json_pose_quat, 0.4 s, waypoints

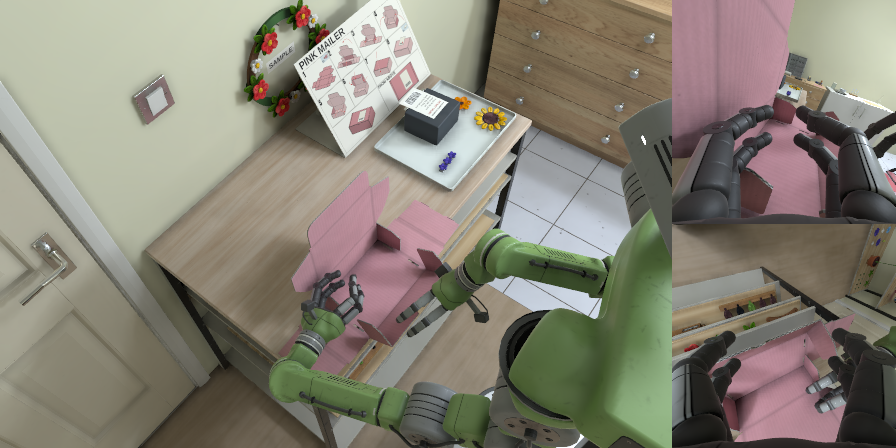R 362 25 82, 38 38 -84, 6 90 44, 108, tips 18 -62 147, 18 62 147, -18 62 147, -18 -62 146. L 532 79 107, 20 -98 -5, -94 -21 26, 24, tips 19 20 147, 18 -20 146, -18 -22 147, -18 20 146. Base. Camera 71 532 1265, 41 -40 -82, -77 -63 -8
{"right": {"position": [0.362, 0.025, 0.082], "rotation": [0.183, 0.071, 0.957, 0.214], "gripper": 0.108, "thumb": [0.018, -0.062, 0.147], "index": [0.018, 0.062, 0.147], "middle": [-0.018, 0.062, 0.147], "ring": [-0.018, -0.062, 0.146]}, "left": {"position": [0.532, 0.079, 0.107], "rotation": [0.502, 0.617, -0.378, 0.473], "gripper": 0.024, "thumb": [0.019, 0.020, 0.147], "index": [0.018, -0.020, 0.146], "middle": [-0.018, -0.022, 0.147], "ring": [-0.018, 0.020, 0.146]}, "base": [0.000, 0.000, 0.000]}

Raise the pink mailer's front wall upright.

{"right": {"position": [0.331, 0.068, 0.018], "rotation": [0.295, 0.075, 0.920, 0.246], "index": [0.018, 0.061, 0.146]}, "left": {"position": [0.532, 0.078, 0.100], "rotation": [0.513, 0.618, -0.369, 0.468], "index": [0.018, -0.020, 0.147], "middle": [-0.018, -0.030, 0.148]}}
